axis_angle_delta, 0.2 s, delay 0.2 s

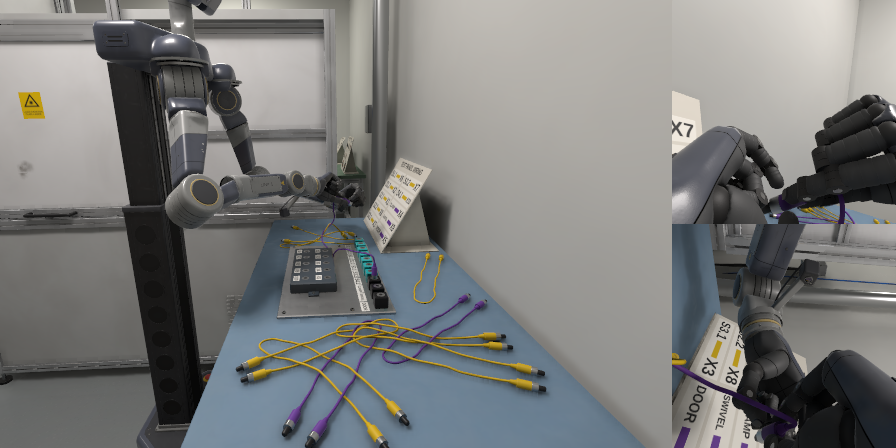R 480 6 168, 85 21 -49, -6 95 30, 1, tips 15 34 124, 16 56 126, 7 44 64, -10 41 57, -21 41 52. L 496 2 156, -14 -95 -27, -68 29 -68, 11, tips 17 -28 107, 17 -66 108, 7 -43 69, -10 -41 60, -22 -40 55. Base. Camera 395 -1159 405, 5 96 -26, 100 -5 -1

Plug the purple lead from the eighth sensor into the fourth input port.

right position: 0.0 0.0 0.0; gripper: 0.0; thumb: 0.4 2.4 -1.0; index: 0.5 -2.6 -1.2; middle: 0.0 0.2 -0.2; ring: -0.1 0.1 -0.1; little: 0.0 0.1 -0.1
left position: 0.6 1.0 -0.1; gripper: 1.0; thumb: 0.0 -0.1 0.0; index: 0.0 0.1 0.0; middle: 0.0 0.0 0.5; ring: 0.0 0.0 0.6; little: 0.1 0.1 0.5
base: 0.0 0.0 0.0
